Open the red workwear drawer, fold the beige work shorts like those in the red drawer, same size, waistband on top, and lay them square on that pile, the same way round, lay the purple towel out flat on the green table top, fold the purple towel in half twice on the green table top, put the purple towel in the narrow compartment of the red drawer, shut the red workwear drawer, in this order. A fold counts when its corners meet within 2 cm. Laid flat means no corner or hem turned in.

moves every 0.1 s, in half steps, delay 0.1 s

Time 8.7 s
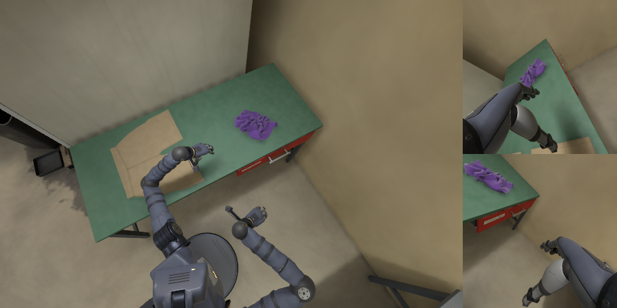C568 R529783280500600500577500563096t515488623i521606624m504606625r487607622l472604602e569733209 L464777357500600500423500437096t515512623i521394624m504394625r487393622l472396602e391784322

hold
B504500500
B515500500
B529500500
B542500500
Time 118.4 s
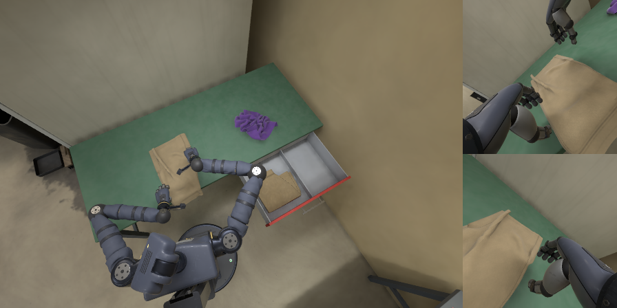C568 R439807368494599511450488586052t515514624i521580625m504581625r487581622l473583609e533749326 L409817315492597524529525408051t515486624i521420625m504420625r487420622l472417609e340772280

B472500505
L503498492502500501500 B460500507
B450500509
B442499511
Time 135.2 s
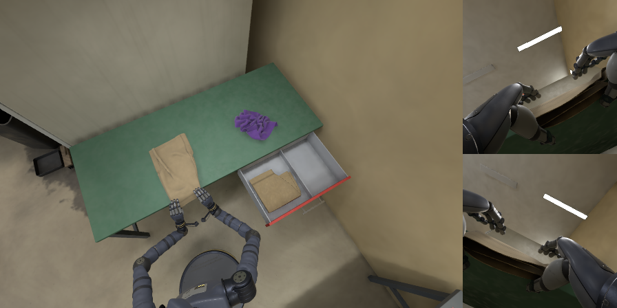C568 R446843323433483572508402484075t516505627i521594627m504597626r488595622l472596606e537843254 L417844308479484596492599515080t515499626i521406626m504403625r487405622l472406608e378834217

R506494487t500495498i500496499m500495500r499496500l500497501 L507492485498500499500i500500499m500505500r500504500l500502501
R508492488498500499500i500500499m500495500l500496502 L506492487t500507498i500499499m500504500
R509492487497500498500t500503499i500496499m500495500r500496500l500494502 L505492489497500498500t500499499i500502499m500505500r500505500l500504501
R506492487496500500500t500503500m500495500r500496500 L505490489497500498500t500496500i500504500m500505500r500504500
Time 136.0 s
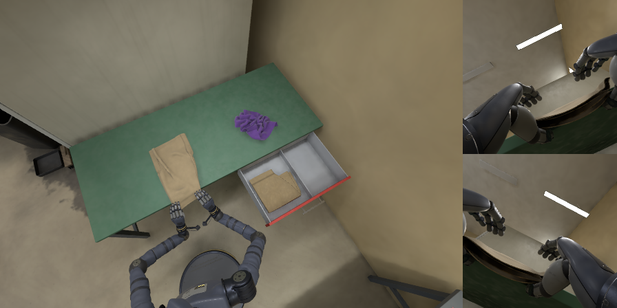C568 R449839318433489573506401490063t515506625i521585626m504585625r487585622l472585609e545842251 L420840303478489597495599510062t516493624i521416625m504416625r487416622l473415609e373834214

R500488496493500496500t500507500i500495500m500495500r500495500l500496500 L502484494494500498500t500496500i500505500m500505500r500505500l500504500
R502490497i500495500m500496500r500495500l500498500 L500488496494500498500t500496500i500505500m500504500
R501492498498500499500t499500500i500499500m500499500r500496500l500498500 L501492498497500498500t500496500
Rt500512498i500494499m500496499r500494500l500496500 Lt500494500i500503500m500502500r500505500l500505500e498494506
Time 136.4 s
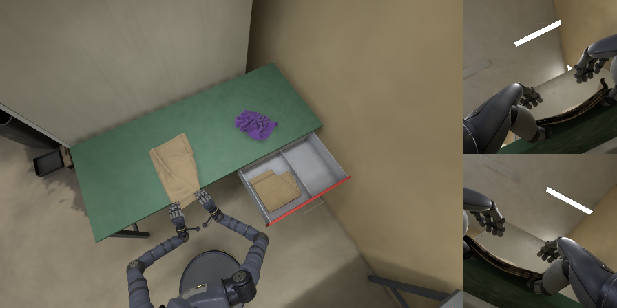C568 R449837317432493573503400493050t516514625i521579625m504579626r487579622l473580609e548841251 L421837302478493597496600506050t515487624i521422625m504422625r487421622l473420609e371833214

Rt500502500i500499500m500499500r500499500l500501500 L500500500t501484498i500508499m500505499r500506500l500506500
Rt500509499i500494500m500496500r500495500l500495500 Lt500499500i500499500m499500500r500499500l500499500
Rt500496500i500502500m500501500r500502500l500502500 Li500497500m500498500l500496500
Ri500502500
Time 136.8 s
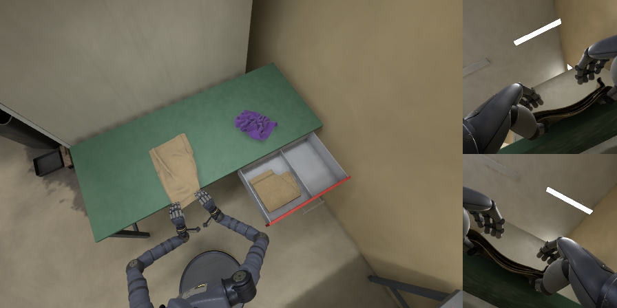C568 R449837317432493573503400493040t515521624i521575625m504576625r487574622l473577609e548841251 L421837302478494597497600506040t515479624i521425625m504424625r487424622l472422609e371832214

hold
hold
Rr500501500
Rt500503500i500499500r500495500l500494500 Lt500497500i500501500r500505500l500505500
R500502500498500499500t501514498i500493499m500497499 L500502500t501488499i500505500m500503500
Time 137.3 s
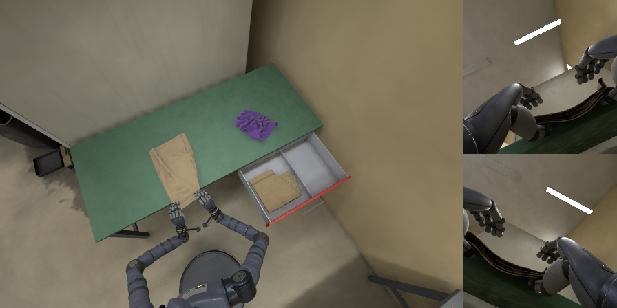C568 R449837317432493573503400493047t515516624i521578625m504578625r487578622l473580609e548841251 L421837302478494597497600506047t515484624i521422625m504422625r487422622l472420609e371832214

R500504500t500505500i500495500m500495500r500496500l500496500 L500504500498500499500t500496500m500505500
R501504498497500501500
R501504498497500501500t499499502i500497501m500496501r500497500l500498500 L498502499498500499500t499500500i500504500m500505500r500503500l500503500
R500504500498500499500t500501500i500499500m499500500r500496500l500496500 L498504499498500499500t500495499i500502500m500501500r500504500l500504500
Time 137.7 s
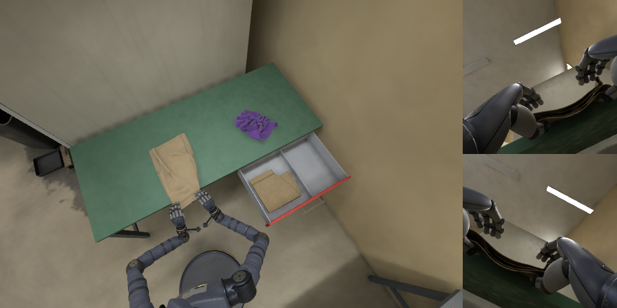C568 R449838317432494573503400495036t516522624i521573625m504573625r487573622l473575609e548842250 L421838302478494597497600505037t515479624i521427625m504427625r487427622l472425609e371832214

R502504501497500498500t501514497i500493498m500497499r500495500l500495500 L501504498498500499500t501484496i500507498m500503499r500504500l500504500
R502504501t500502500i500498500m500498500 L501504498498500499500t500497500i500504500m500504500r500503500l500503500
R500504500498500499500t500510498i500494499m500496499r500497500l500497500 L500504500498500499500t500494499i500504500m500503500r500504500l500504500
Rt502522492i500487497m500493498r500497500l500497500 L500504500498500499500t499505502i500498501m500501501l500502500
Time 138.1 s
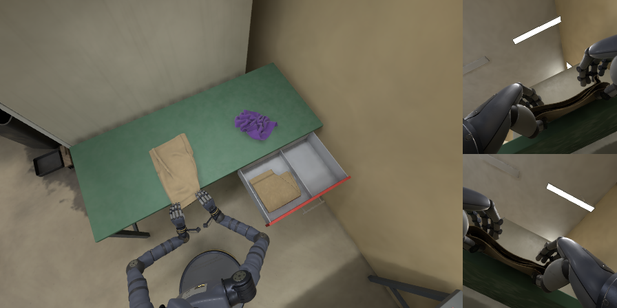C568 R449839318432496573502400497026t516528624i521568625m504570625r487567622l473570609e549841250 L421839302478496597498600504023t516470623i521433625m504431625r487432622l472430609e371833214

R501504498498500499500t504538482i499478492m500488496r500497500l500497500 L500504500498500499500t500500501i500503500m500504500r500505500l500505500
R501504498t504531484i499482493m500489497r500496500l500496500 L500504500498500499500t500500501
R501504498498500499500t503524487i500483494m500492498r500496500l500496500 L498502499498500499500t500497500i500504500m500505500r500505500l500505500
R500502500498500499500t504524487m501493499r500496500l500496500 L499502497497500498500t500496500i500503500m500504500
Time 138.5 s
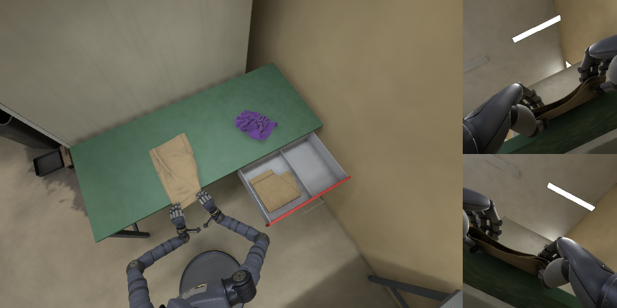C568 R449840317432497573502400498001t516544619i520560623m504561622r487563622l473565609e549842250 L421840302478497597499600503020t515470624i521436625m504435625r487437622l472435609e371833213

R502502501498500499500t504525486i499480493m501492498r500496500l500496500 L501504498i500503500m500505500r500505500l500505500
R501504498498500499500t503526485i497479491m501491497r500496500l500496500 L500504500t500496500i500504500m500505500
R501504498498500499500t503527485i498477491m500491497r500497500l500497500 L500504500498500499500t500496500m500505500r500506500l501505500
R500504500498500499500m500491497r500497500l500497500 Lt500496500i500504500m500505500r500506500l501505500
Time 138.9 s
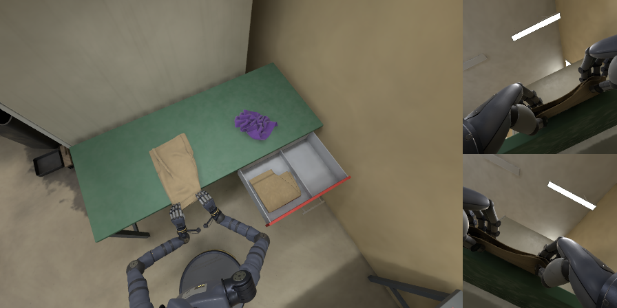C568 R449840317432499573501400499000t515545619i517561624m504559623r487558622l473560609e549842250 L421841302478499597500600501011t516466624i521440625m504441625r487442622l472441609e371833213

R500502500498500499500t505527484 L500502500t499496500i500504500m500505500r500506500l500505500
Rt505528483i501475490m501490496r500498500l500498500 Lt499496500i500504500m500505500r500506499l500505500
Rt505529483l500498500 Lt500495500i500504500m500505500r500506499l500505500
Ri499475489m501489496r500498500 Lt500494500i500505500m500506500l500505500
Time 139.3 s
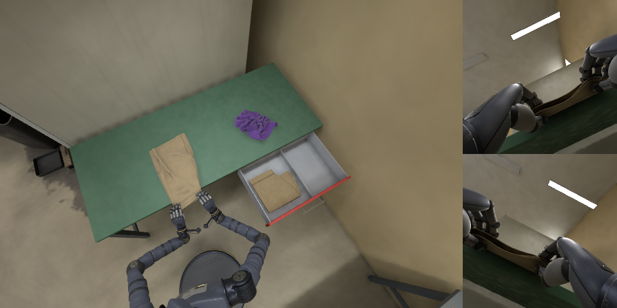C568 R449841317432500573501400500000t517545620i523560625m504559624r487556622l473557609e549841250 L421841302478500597500600500004t515464625i521443626m504446626r487450622l472447609e371833213

R500500500t503530482m501489496l500498500 Lt500493500i500506500m500507499
Ri495475489r500498500 Lt500497499i500507499
Ri498474488m501489495 Li500509498m500506498
Ri498473488l500499500 Lt502475491i499513495m501509495
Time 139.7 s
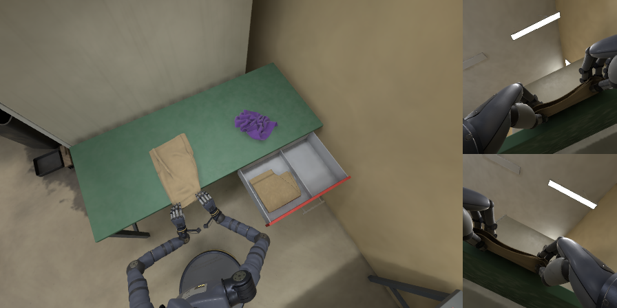C568 R449841317432500573501400500000t516546620i523560626m504558625r487554622l473555609e549841250 L421841302478500598500600500003t515465626i521447627m504449627r487452622l472451609e371833213

Rm500488495r500499499 Lt504458481i498520491m501512493
Rt505530482 Lt507449471i497525487m502515491
hold
Rt506531481r500499500l500499500 Lt507451471
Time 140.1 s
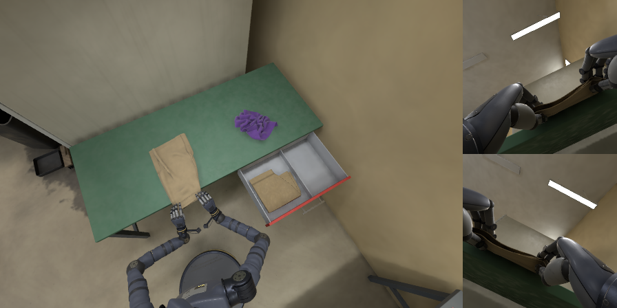C568 R449841317432500573501400500000t515546621i521560626m503558625r487552621l473554609e549841250 L421841302478500598500600500000t515463626i521447626m502449627r487452622l472451609e371833213

Ri499472488m502488495 Li497527486
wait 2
Rt506532480i499472487m501488494r500499500l500499500
hold
R500498500498500499500 L500498500498500499500
R500496500 L500496500
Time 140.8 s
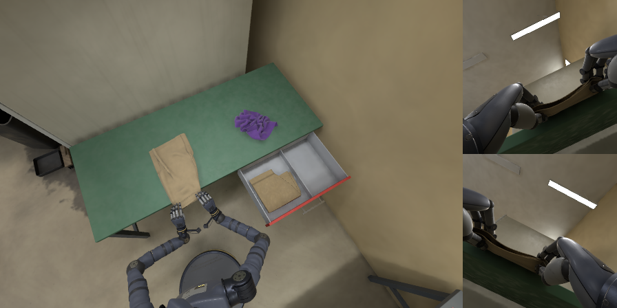C568 R449841317432500573500400500000t515546621i521560626m503557625r487551622l473553609e550841250 L421841302478500598500600500000t515463626i521447626m503449627r487452622l472451609e371833213

R500490500497502498500 L497490501495502497500
R500482500492502495500 L496484502492502495500
R500474500488502492500 L496474502490502493500
R500464500487504491500 L498468503487502491500
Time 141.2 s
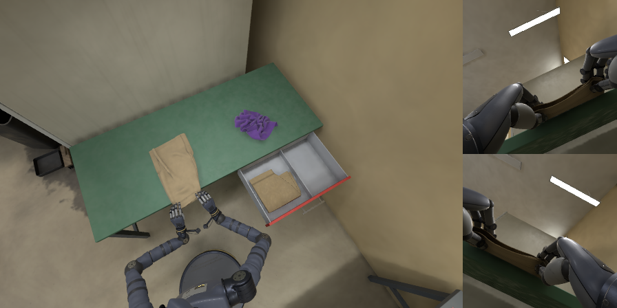C568 R449838318433506574497400506000t515546621i521560626m503557625r487551621l473553609e552840249 L420838302479506598504600495000t515463626i521447626m503449627r487453621l472451609e368832212

R499460502483504489500 L497464505483504489500
R500462500482504488500 L497464505482504488500e474474500
R500464500483504489500 L497464505480504490500
R499464502482502491500 L497466505482502491500
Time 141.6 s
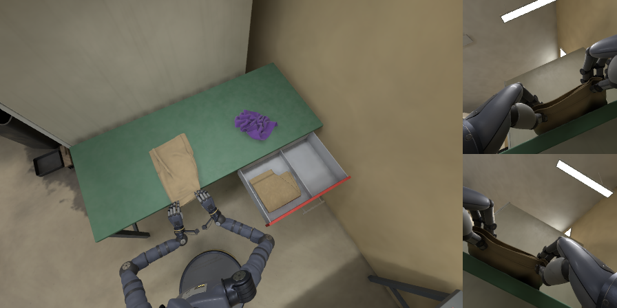C568 R449830318437521574489402519000t515546621i521560626m503557625r487551621l473553609e556839248 L420831304483521596511598481000t515463626i521447626m503449627r487453621l472451609e363827212

R499464502482502491500 L497468505483502489500
R499464502482502491500r500499500 L497468505483502489500
R499464502483502489500 L497468505480502490500
R499464502482502488500 L497470505480502490500
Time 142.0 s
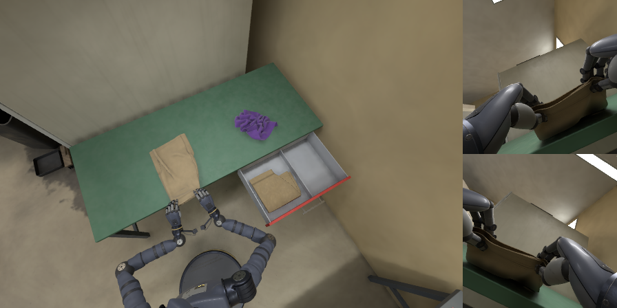C568 R449823318440535571483407531000t515546621i521560626m503557625r487550622l473553609e558835250 L419825305486535593518593468000t515463626i521447626m503449627r487453621l472451609e360823212

R498468503480502490500i499472487 L497470505482502491500e488474507
R498470503480502490500 L495470504483502489500e487470508
R498470503482502488500m502488495 L495472504482502488500e490474508
R498472503482502488500 L496474507480502490500
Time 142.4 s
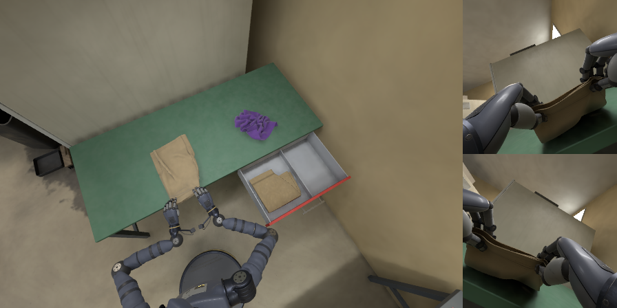C568 R448817319444550566476414544000t515545621i521559626m503557625r487550622l473553609e559825258 L419819306491548587525586456000t515463626i521447626m503449627r487453621l472451609e358818214

R498472506480502490500 L496472507480502490500
R497472505480502490500t506533479m502487494 L497474505480502490500
R497474505480502490500l499499500 L497476505483502489500
R497476505482502488500i498472487 L496478507483502489500
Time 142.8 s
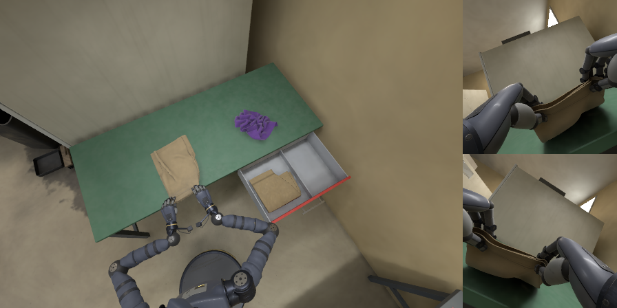C568 R448812320449563559471423556000t515545621i521559626m504557625r487550622l473552609e558817264 L418814307497560580530577444000t515463626i521447626m503449627r487453621l472451609e356813215

R497476505483502489500 L496478507482502491500
R497480505485502493500 L497482505484502492500
R498486503489502495500t505534479 L499488502490500493500
R499492502493502496500 L499492502493500496500
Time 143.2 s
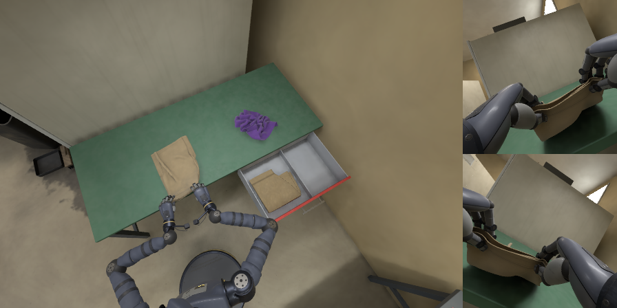C568 R447809321454572553467431565000t516545622i523558626m505557625r487550622l472552609e556811269 L418811308502568573534568436000t515463626i521448626m503449627r487453621l472451609e356809217

R500494500495500497500
Rr500499500
L500498500
hold
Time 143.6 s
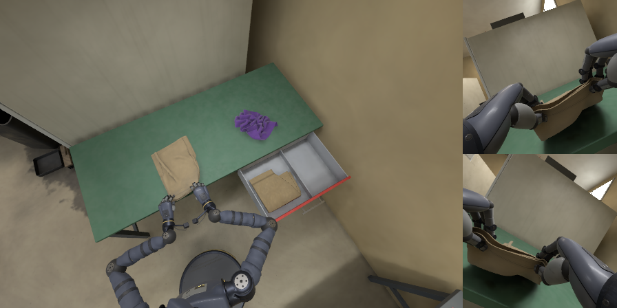C568 R447808321455573551466433566000t516545622i523559626m505557626r487550622l472552609e555809270 L418811308502569572535567434000t515463626i521448626m503449627r487453621l472451609e356809217

L500498500498500499500
hold
hold
hold
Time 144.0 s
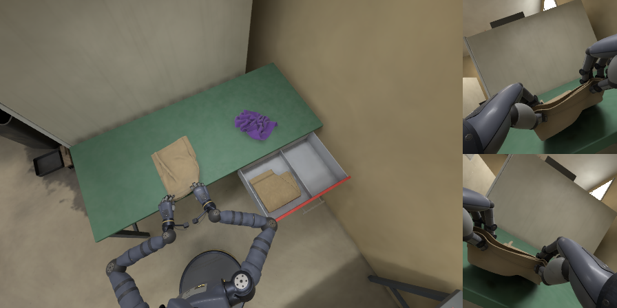C568 R447808321455573551466433566000t516545622i523559626m505557626r487550622l472552609e555809269 L418810308502570572535566434000t515463626i521448626m503449627r487453621l472451609e356809217

Le497492501
R500492500 L501494498
R500486500e500484500 L498486499e498484499
R501478498e500476500 L498478499e498478499
R501472498e501470498 L498472499e500472500
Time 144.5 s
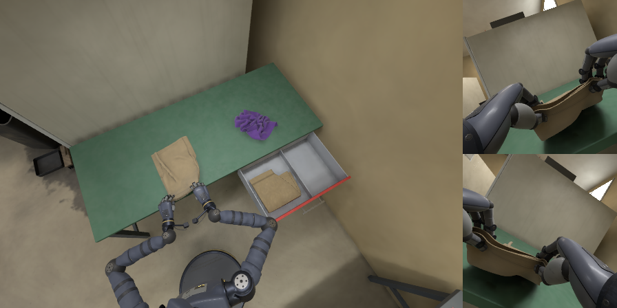C568 R447806321455573551466433566000t516545622i523559626m505557626r487549622l472552609e555807270 L418808308503570572535566434000t515463626i521448626m503449627r487453621l472451609e355805217

R501466498e500466500 L501468498e500466500
R500458500e500460500 L501460498e500460500
R501454498e499458502 L501454498e500458500
R499448497e499456502 L500448500e501456503
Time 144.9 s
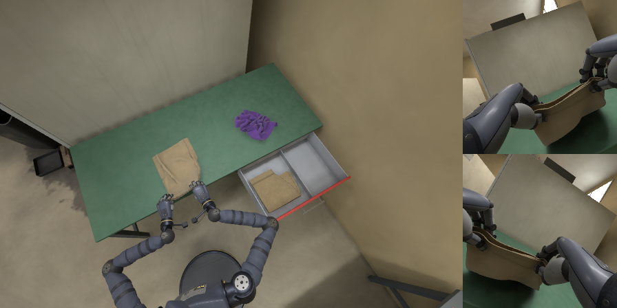C568 R447798321455573551466433566000t516545622i523559626m505557626r487549622l472552609e555799270 L418801308502570572535566434000t515463626i521448626m503449627r487453621l472451609e355797217

R501450498e499456502 L500450500e501456503
R500456500e500458500 L500458500e500458500
R500460500e500458500 L501460498e500458500
R501458498e500458500 L500458500e500458500
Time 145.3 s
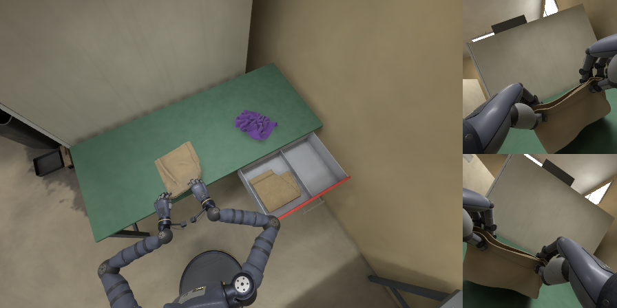C568 R447788321455573551466433566000t516545622i523559626m505557626r487549622l472552609e555789270 L418791308502570571535566434000t515463626i521448626m503449627r487453621l472451609e355788217

R501458498e500458500 L498456499e500460500
R501460498e500460500 L499460497e500460500
R500462500e500462500 L501464498e500462500
R500458500e500460500 L500460500e500462500
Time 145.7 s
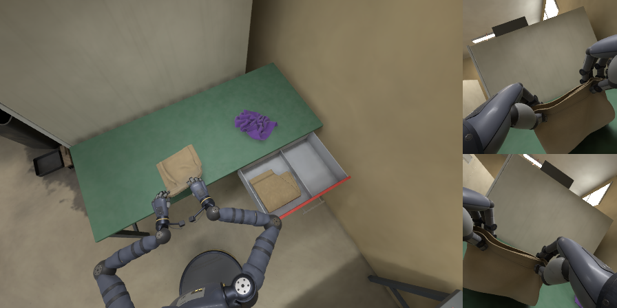C568 R447780321455573551466433566000t516545622i523559626m505557626r487549622l472552609e555781270 L418782308502570571535566434000t515463626i521448626m503449627r487453621l472451609e355779217

R500458500e500460500 L500458500e500460500
R501460498e500460500 L501460498e500460500
R501462498e500462500 L501462498e500462500
R501460498e500460500 L500460500e500462500
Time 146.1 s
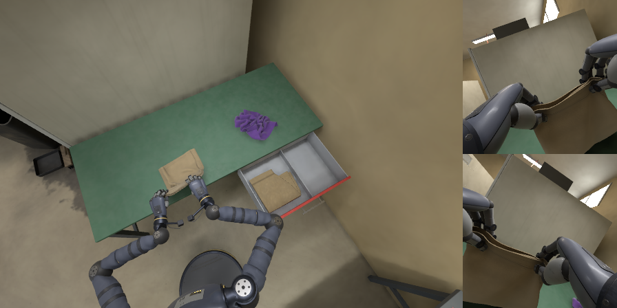C568 R447771321455573551466433566000t516545622i523559626m505557626r487549622l472552609e555772270 L418774308502570571535566434000t515463626i521448626m503449627r487453621l472451609e355771218

R501458498e500460500 L498458499e500460500
R501458498e500460500 L498460499e500460500
R498462499e500462500 L501464498e500462500
R500462500e500462500 L501464498e500462500
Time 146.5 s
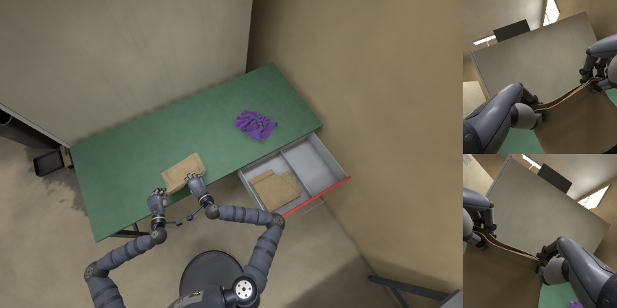C568 R447763321455573551466433566000t516545622i523559626m505557626r487549622l472552609e555764270 L418765308502570572535566434000t515463626i521448626m503449627r487453621l472451609e355763217

R501460498e500462500 L500460500e500462500
R501460498e500460500 L498458499e500462500
R501460498e500460500 L501460498e500460500
R500458500e500460500 L501460498e500460500
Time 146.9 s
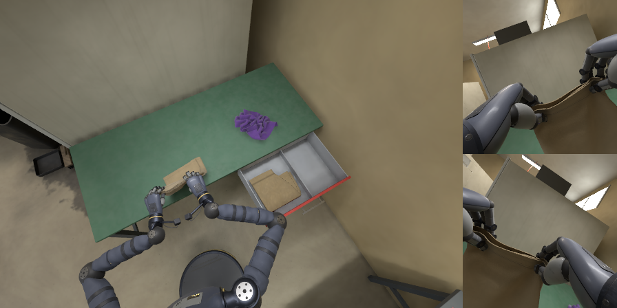C568 R447755321455573551466433566000t516545622i523559626m505557626r487549622l472552609e555756270 L418757308502570571535566434000t515463626i521448626m503449627r487453621l472451609e355754217

R500458500i496472487e500460500 L500460500e500460500
R499460497e500460500 L498462499e500462500
R501462498e500462500 L498462499e500462500
R501462498e500462500 L501462498e500462500
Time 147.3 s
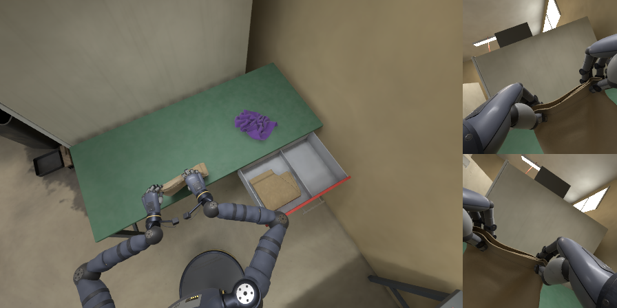C568 R447746321455573551466433566000t516545622i522559627m504557626r487549622l472552609e555747270 L418749308502570571535566434000t515463626i521448626m503449627r487453621l472451609e355746217

R500462500t505535478e500462500 L501462498e500462500
R501462498e500462500 L501462498e500462500
R501460498e500462500 L500460500e500462500
R501460498e500462500 L498462499e500462500
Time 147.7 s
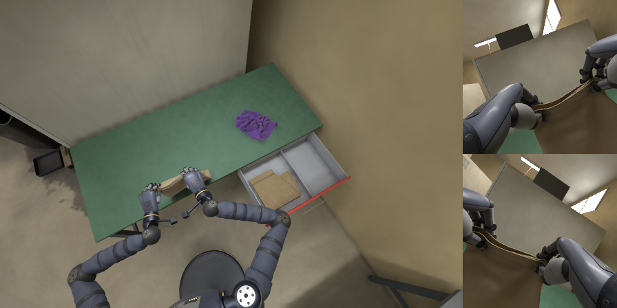C568 R447738321455573551466433566000t516545622i522559627m504557626r487549622l472552609e555739270 L418741308502570571535566434000t515463626i521448626m503449627r487453621l472451609e355738218

R500460500e500462500 L498462499e500464500
R498460499e500462500 L501462498e500464500
R499458497e500460500 L501458498e500460500
R501458498e500460500 L501460498e500458500
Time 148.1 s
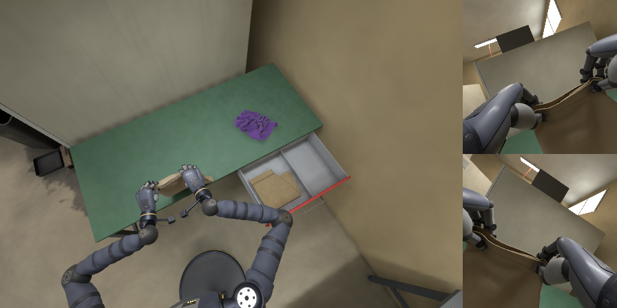C568 R447730321455573551466433566000t516545622i522559627m504557626r487549622l472552609e555731270 L418732308502570571535566434000t515463626i521448626m503449627r487453621l472451609e356730217

R501460498e501460498 L498460499e500460500
R501460498e500458500 L498458499e500460500
R501462498e500460500 L500460500e500460500
R500460500e500462500 L501462498e500462500
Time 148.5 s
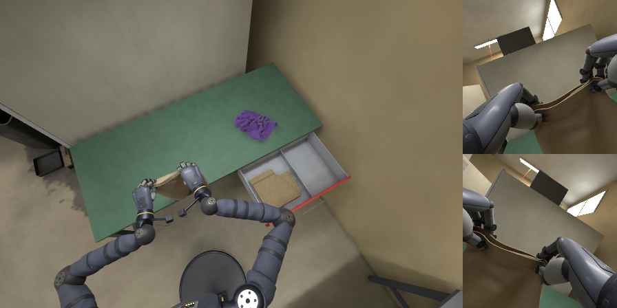C568 R447721321455573551466433566000t516545622i522559627m504557626r487549622l472552609e555722270 L418724308502570571535566434000t515463626i521448626m503449627r487453621l472451609e355721217

R500464500e501464498 L501466498e501464498
R501470498e502464497 L501470498e499464497
R501476498e501472498 L498478499e499472497
R499484497e500484500 L498484499e498484499
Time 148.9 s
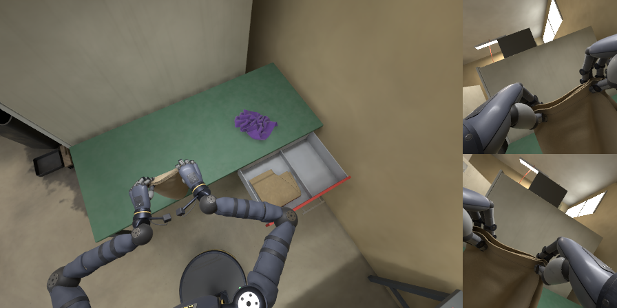C568 R447715321455573551466433566000t516545622i522559627m504557626r487549622l472552609e555715269 L418717308502570572535567434000t515463626i521448626m503449627r487453621l472451609e355714217

R498490499e499492502 Le500492500
R500494500
hold
hold
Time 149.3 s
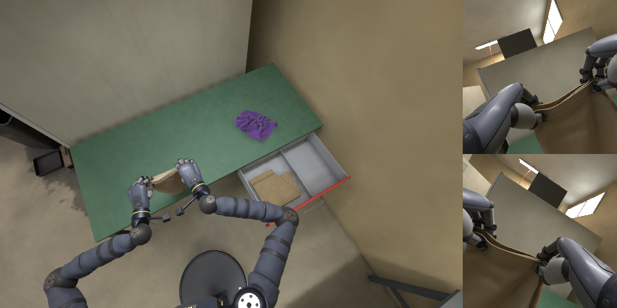C568 R447713321455573551466433566000t516545622i522559627m504557626r487549622l472552609e555714269 L417716308502570571535566434000t515463626i521448626m503449627r487453621l472451609e355713217

hold
hold
hold
hold
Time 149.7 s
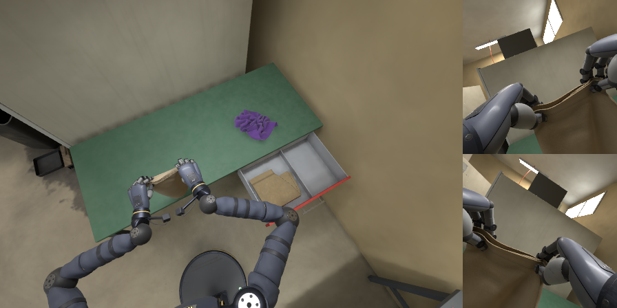C568 R447713321455573551466433566000t516545622i522559627m504557626r487549622l472552609e555714269 L418716308502570572535566434000t515463626i521448626m503449627r487453621l472451609e355713217

hold
hold
hold
hold
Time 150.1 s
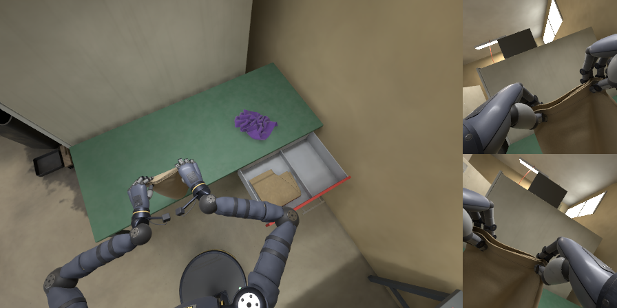C568 R447713321455573551466433566000t516545622i522559627m504557626r487549622l472552609e555714269 L418716308502570571535566434000t515463626i521448626m503449627r487453621l472451609e355713217

hold
hold
hold
hold
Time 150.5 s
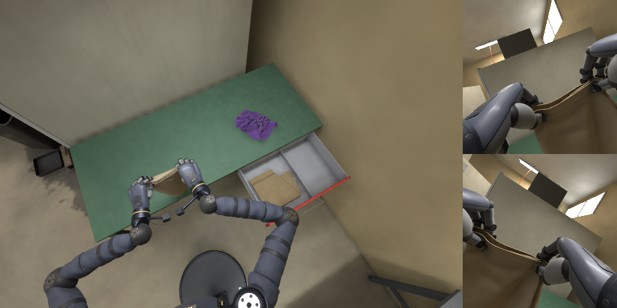C568 R447713321455573551466433566000t516545622i522559627m504557626r487549622l472552609e555714269 L418716308502570572535566434000t515463626i521448626m503449627r487453621l472451609e355713217

hold
hold
hold
hold
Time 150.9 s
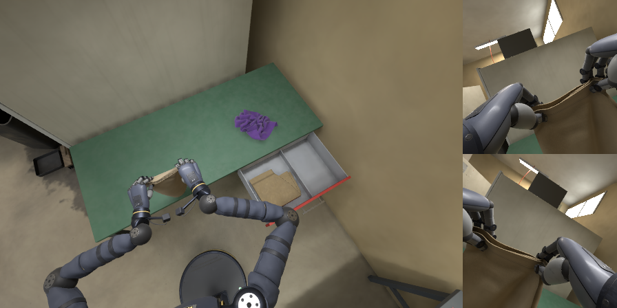C568 R447713321455573551466433566000t516545622i522559627m504557626r487549622l472552609e555714270 L418716308502570571535566434000t515463626i521448626m503449627r487453621l472451609e355713217

hold
hold
hold
hold
